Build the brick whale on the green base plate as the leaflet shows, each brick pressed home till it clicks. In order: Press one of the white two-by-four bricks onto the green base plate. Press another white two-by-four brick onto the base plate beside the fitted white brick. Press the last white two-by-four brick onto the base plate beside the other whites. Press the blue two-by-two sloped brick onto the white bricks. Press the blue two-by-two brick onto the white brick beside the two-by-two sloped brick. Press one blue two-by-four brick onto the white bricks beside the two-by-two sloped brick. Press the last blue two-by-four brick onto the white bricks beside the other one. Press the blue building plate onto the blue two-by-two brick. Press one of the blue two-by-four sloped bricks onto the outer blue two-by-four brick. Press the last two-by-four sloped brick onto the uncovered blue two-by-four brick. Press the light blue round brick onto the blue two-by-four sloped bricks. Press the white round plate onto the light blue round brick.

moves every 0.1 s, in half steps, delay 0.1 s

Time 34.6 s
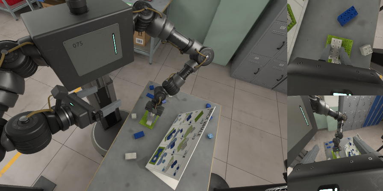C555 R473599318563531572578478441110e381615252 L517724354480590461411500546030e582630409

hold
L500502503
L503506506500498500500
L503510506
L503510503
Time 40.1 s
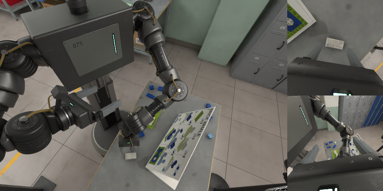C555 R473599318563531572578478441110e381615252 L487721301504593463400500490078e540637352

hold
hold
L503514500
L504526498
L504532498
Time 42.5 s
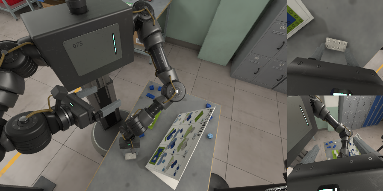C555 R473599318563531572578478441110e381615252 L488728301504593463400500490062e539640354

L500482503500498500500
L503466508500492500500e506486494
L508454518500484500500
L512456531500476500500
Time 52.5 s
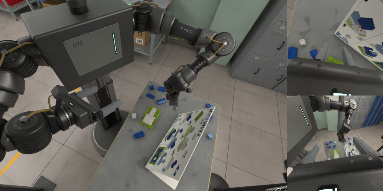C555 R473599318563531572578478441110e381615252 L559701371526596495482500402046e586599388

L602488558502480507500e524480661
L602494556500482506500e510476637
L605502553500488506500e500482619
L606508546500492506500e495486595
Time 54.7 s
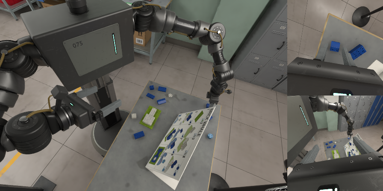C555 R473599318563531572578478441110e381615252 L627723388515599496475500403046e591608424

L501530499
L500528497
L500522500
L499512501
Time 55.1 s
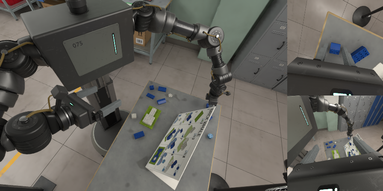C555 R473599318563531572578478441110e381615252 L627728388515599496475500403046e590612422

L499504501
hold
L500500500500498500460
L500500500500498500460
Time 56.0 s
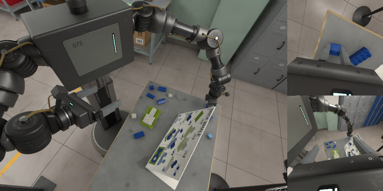C555 R473599318563531572578478441110e381615252 L627730388515599496476500403031e589613421

hold
L500490500
L499480501
L492460503500496500500
L480446506501490501500
L461436512501480501500
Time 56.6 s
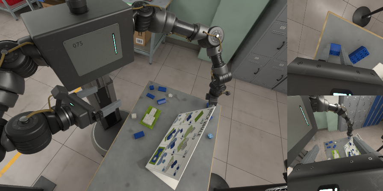C555 R473599318562531572578478441110e381615252 L626726388515599496477500403031e590610423

L440438514501472501500
L423452515500464500500e501464548
L413466513500460500500e499480533
L404480508501460501500e499490518
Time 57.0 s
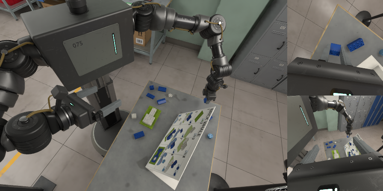C555 R473599318562531572578478442110e381615252 L615714391516599499495500400031e591602433

L400486501501460501500e500498503
L395490494501460501500e502502486
L391490490500458500500
L388492484500458500500
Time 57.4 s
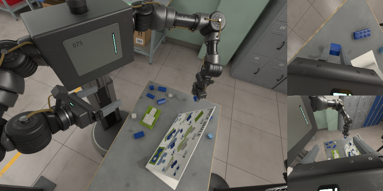C555 R473599318562531572578478442110e381615252 L595710391515599503523500403031e591601434

L385494479501460501500
L385498473501462501500
L386500469501462501500e495530404
L386504466500462500500e487534391
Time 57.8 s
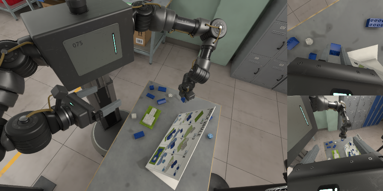C555 R473599318562531572578478442110e381615252 L573709387514599508548500412031e591605423

L389504463500464500500e479534383
L390508462500466500500e469528371
L390512462501464501500e457524365
L390514462501464501500e444522364
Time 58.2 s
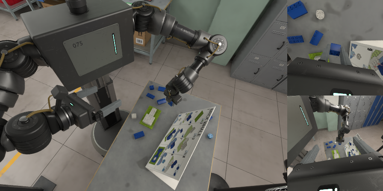C555 R473599318562531572578478442110e381615252 L550710380512599510568500427031e587612399

L393516462500464500500e436522373
L402522464500468500500e434530395
L417528471500472500500e440540429
L442532480499480501500e458538463
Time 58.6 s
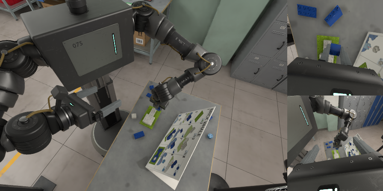C555 R473599318562531572578478441110e381615252 L529713372509599513584500445031e575617374

L469534489499488501500
L487528496
L497518500
L500508500
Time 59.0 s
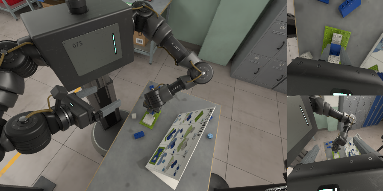C555 R473599318563531572578478441110e381615252 L520720369507599514589500454031e568624369

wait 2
L500500500
hold
L500502500
L501504499
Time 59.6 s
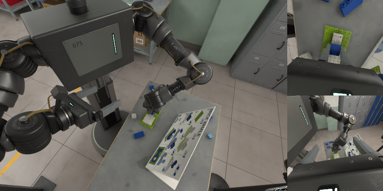C555 R473599318563531572578478441110e381615252 L520721369507599514589500454031e568624369

L501506499
L503508500
L501506501
hold
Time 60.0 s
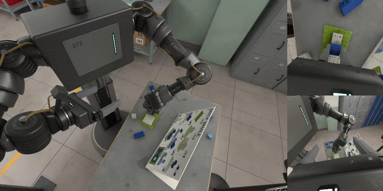C555 R473599318563531572578478441110e381615252 L520722368507599514589500454031e568625370

hold
L499502501
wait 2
L497504503
L497508503
L497516503
L497524503
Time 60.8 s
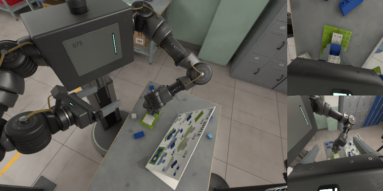C555 R473599318563531572578478441110e381615252 L520722368507599513589500454031e568625370

L497530503
L500528503
hold
L500516503
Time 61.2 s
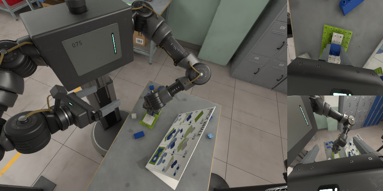C555 R473599318563531572578478442110e381615252 L520723368508599514589500454031e568626370

L500506503
L500498503
L500490503
L499490501500498500500
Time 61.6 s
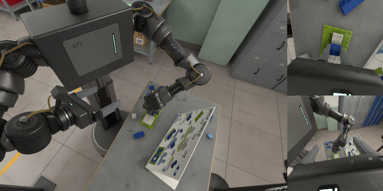C555 R473599318563531572578478441110e381615252 L520723369507599514589500454031e568626370

hold
hold
hold
hold
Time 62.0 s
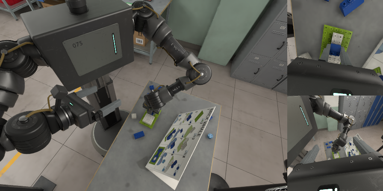C555 R473599318563531572578478441110e381615252 L520722369507599514589500455031e568626370

L500504500
L500508500500500500510
hold
hold
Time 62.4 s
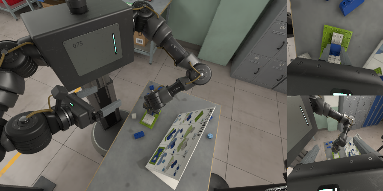C555 R473599318563531572578478441110e381615252 L520723369507599514589500455032e568626370

hold
hold
hold
L500492500
L500484503
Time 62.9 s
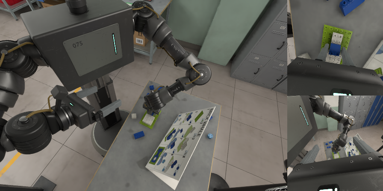C555 R473599318563531572578478441110e381615252 L520723369507599514589500455041e568626370

L502470513501496499500
L501462528504492498505
L501464554507484498500e508470491
L502474582511474497500e507476496
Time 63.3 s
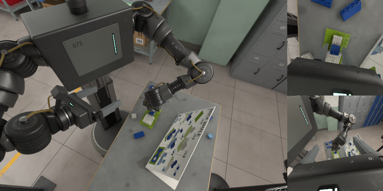C555 R473599318563531572578478441110e381615252 L520717372507598516591500458046e569623369

L503486605514468494500e513496512
L503496613515464495500e516518538
L501500617517462497500
L501500620518462498500
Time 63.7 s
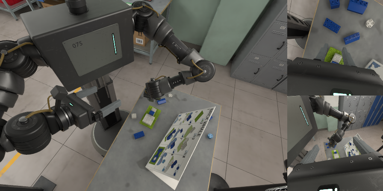C555 R473599318563531572578478441110e381615252 L521714393505596526598500480046e571622372

L500506619517462500500e532530594
L500516616517462500500e534530610
L500528608516466501500e528528618
L499534593513470501500e521524617
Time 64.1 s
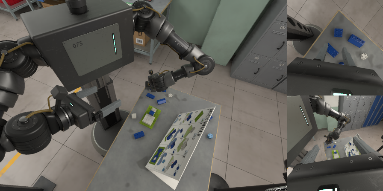C555 R473599318563531572578478441110e381615252 L521716417497592538600500507046e578628390

L500528569510478501500e512520603
L500518544506486500500e506516578
L499508518503494500500e501510542
Le500506517
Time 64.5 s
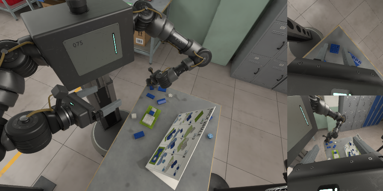C555 R473599318563531572578478441110e381615252 L521722430491590543598500521046e580632410

hold
hold
hold
L503512500
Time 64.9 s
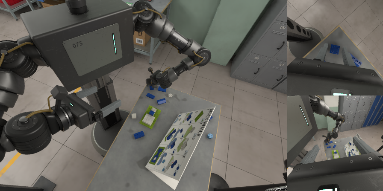C555 R473599318563531572578478441110e381615252 L520722430491590543598500521046e580633413

L506524497
L503530497
L500528497
L500520500
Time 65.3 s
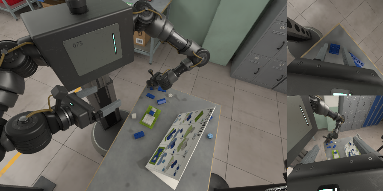C555 R473599318563531572578478441110e381615252 L521726429491590543598500521046e580634413

L500512500
hold
L500502500
hold
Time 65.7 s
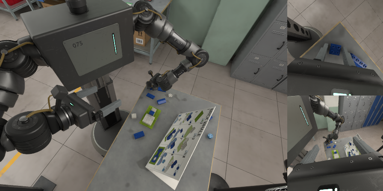C555 R473599318563531572578478441110e381615252 L521728429491590543598500521046e579636414

L500500500500498500460
L500500500500498500460
L500500500500500500460
hold
L500500500500500500469
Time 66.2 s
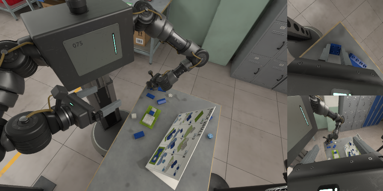C555 R473599318563531572578478441110e381615252 L521729429491590543598500521031e579636414

hold
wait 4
L499492501
L501480501500502500500
L513462501499506501500e514474494
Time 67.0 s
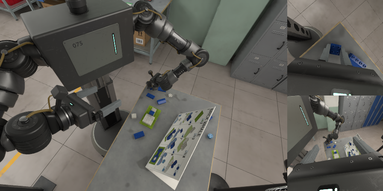C555 R473599318563531572578478441110e381615252 L521728429491590543598500521031e579636414

L528448499499512501500
L552442500499522499500
L571448498499532499500
L582462495497538500500
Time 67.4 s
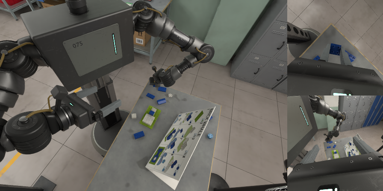C555 R473599318563531572578478441110e381615252 L529717429496590542599500510031e583628414

L583476494497540500500
L582486492499542499500
L578490488499542499500
L573490484497542500500
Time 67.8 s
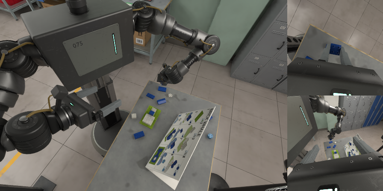C555 R473599318563531572578478441110e381615252 L545713428507591541598500482031e587618418

L569490483497540500500
L565488481497540500500
L560488477497540500500e507470513
L557486475497542500500
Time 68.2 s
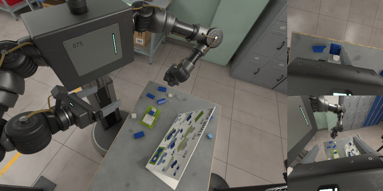C555 R473599318563531572578478441110e381615252 L559710424518592535589500455031e589612423

L553486473500542500500
L547484471500542500500
L543484469499542501500
L540484469499540501500
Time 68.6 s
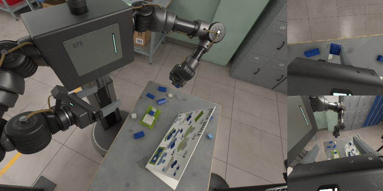C555 R473599318563531572578478441110e381615252 L569707419527592528572501431031e591607426

L537484469497540500500
L532484467499542499500
L527482465500542500500
L525482463500542500500
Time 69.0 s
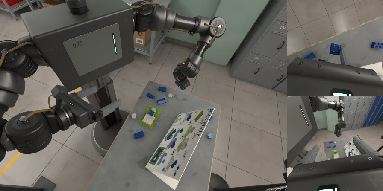C555 R473599318563531572578478441110e381615252 L577704412533592519549500413031e591603430

L520482461499540501500
L516484460499540501500e500482511
L513484463500540500500
L509484462500542500500
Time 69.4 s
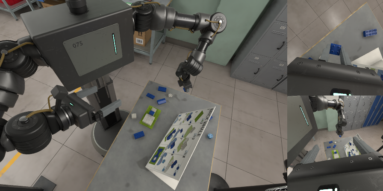C555 R473599318563531572578478441110e381615252 L581701404536593509522500403031e591600433

L505484460500542500500
L500484459499542499500
L498484462499542499500
L493486461499542501500
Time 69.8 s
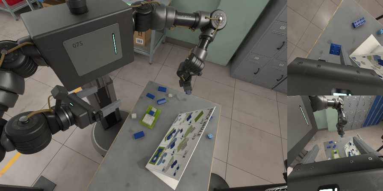C555 R473599318563531572578478441110e381615252 L582697396538593498493500400031e591598435

L491486461499542501500
L488488461500540500500
L484488462499540499500
L481490462499542499500
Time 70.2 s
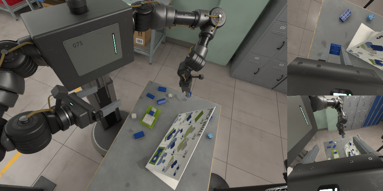C555 R473599318563531572578478441110e381615252 L580695388535593487465500406031e591597438

L478492462499542499500e497498506
L474494467500542500500e500496503
L471494467500542500500
L468496467499540499500
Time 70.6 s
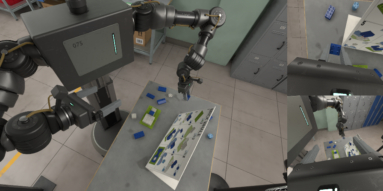C555 R473599318563531572578478441110e381615252 L575693381531592477439500421031e591597439

L465498470497540500500
L463500473497542500500
L460502476499542499500
L456504477499542499500
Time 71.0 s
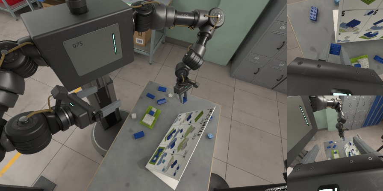C555 R473599318563531572578478441110e381615252 L568693375523592468419500441031e590599440

L454508478499540501500
L451510481499540501500
L450512483497542500500
L446516487497542500500
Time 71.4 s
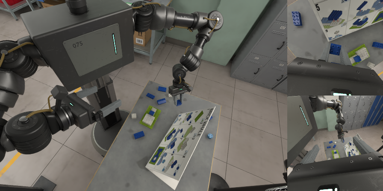C555 R473599318563531572578478441110e381615252 L559695371513592462406500467031e590602440

L445520491497542500500
L440522496497542500500e496522490
L441526499497540500500
L439530503497540500500
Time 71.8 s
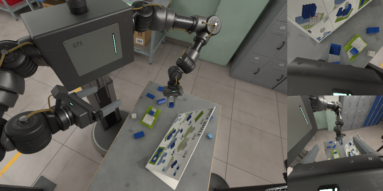C555 R473599318563531572578478441110e381615252 L547699369502591459400500495031e589606439

L437534509497542500500
L434536514497542500500
L434542517499540501500
L435548521499538501500
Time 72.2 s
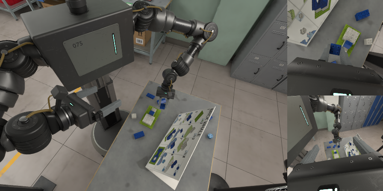C555 R473599318562531572578478441110e381615252 L534706371490590458403500524031e588613438

L444552521499534501500
L458550518499526501500
L475544512499516501500
L489532506
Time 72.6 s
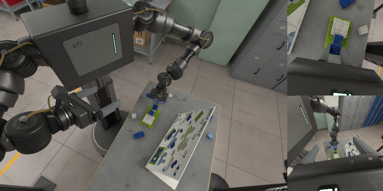C555 R473599318563531572578478441110e381615252 L524716375480590461410500544031e585622436

L497520503
hold
hold
hold
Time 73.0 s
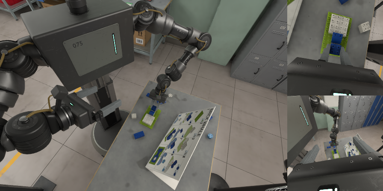C555 R473599318563531572578478441110e381615252 L523720375479590461411499546031e583625436

L500502497501500499500
L498506496501498499500
L498508496
L500508497
hold
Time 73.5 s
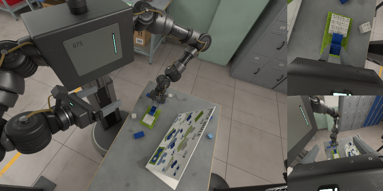C555 R473599318563531572578478441110e381615252 L523721374480590461411500545031e583626435

hold
hold
hold
L500508500501500499500e501502490
L500516500e500506486
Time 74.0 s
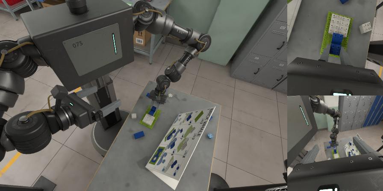C555 R473599318563531572578478441110e381615252 L523721374480590461411500545031e583626435

L500522497501500499500
L500524497501500499500
L500526497
hold
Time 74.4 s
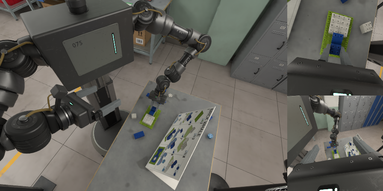C555 R473599319563531572578478442110e381615252 L523722374481590461411500545031e583626433

L501518499
L500508500
L500500500500500500500
L501494501
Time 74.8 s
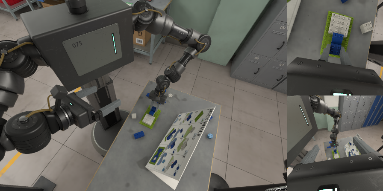C555 R473599318563531572578478441110e381615252 L523722374481590461411500545031e583627433

L500492500
L500494500
hold
hold
